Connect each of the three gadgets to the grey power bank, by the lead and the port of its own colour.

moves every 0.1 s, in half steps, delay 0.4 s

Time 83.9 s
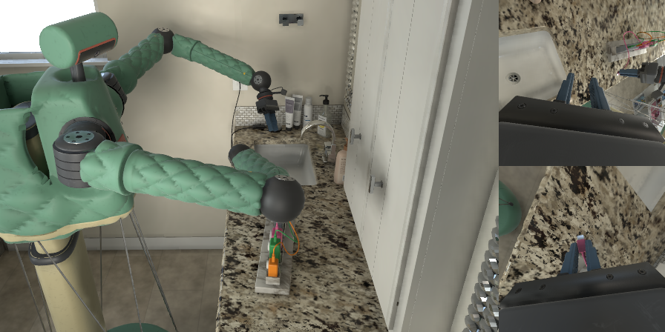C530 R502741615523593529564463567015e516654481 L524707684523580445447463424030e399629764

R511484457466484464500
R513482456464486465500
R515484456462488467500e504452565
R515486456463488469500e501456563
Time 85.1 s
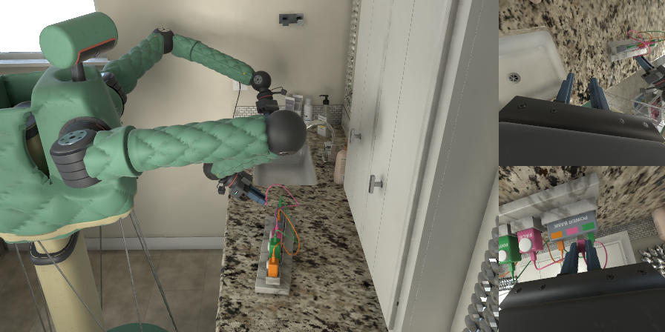C530 R513733589581558489514499599015e518623509 L524707684523580445447463424030e399629764

R511500496
hold
hold
hold
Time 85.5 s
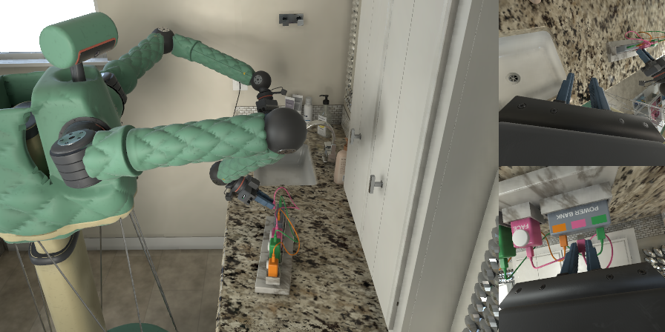C530 R520734585582556488513502599015e518621505 L524707683523580445447463424030e399629764

hold
R497498497
hold
hold
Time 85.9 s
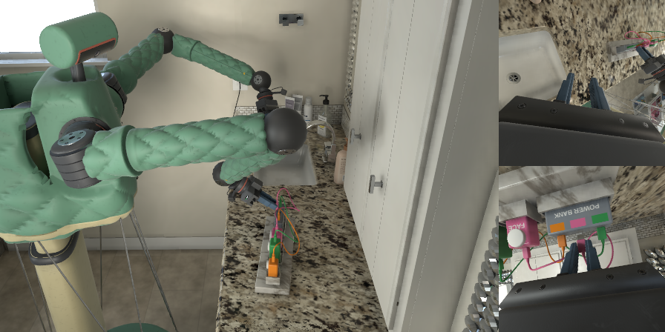C530 R521734585582556488513502599015e518621505 L524707684523580445447463424030e399629764

hold
R500498498
R502500498
R505500497500502500500
R507502496
R505502497500502500500
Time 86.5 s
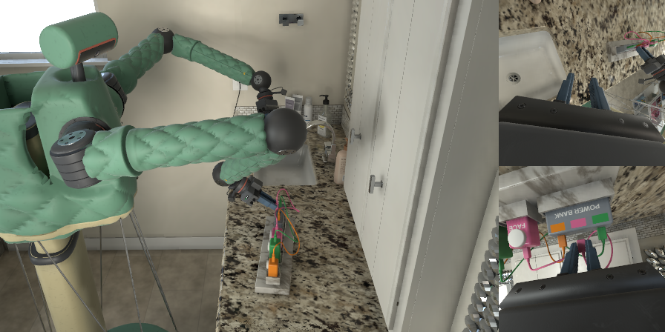C530 R521734585582556488513502599015e518621505 L524707684523580445447463424030e399629764

R503502497
R502502498
R500502498
R500502498
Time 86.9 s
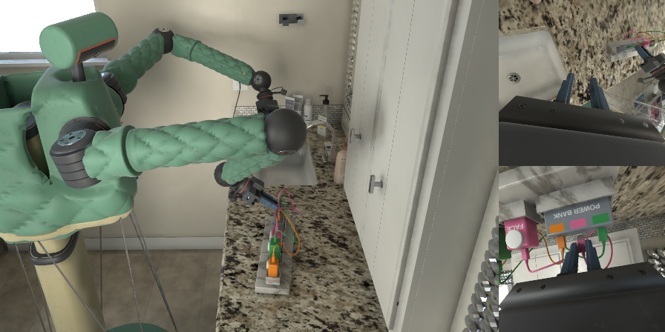C530 R523735584582556487514502599015e518622505 L524707684523580445447463424030e399629764

R499502496
R499502496
R498504498
R498506498
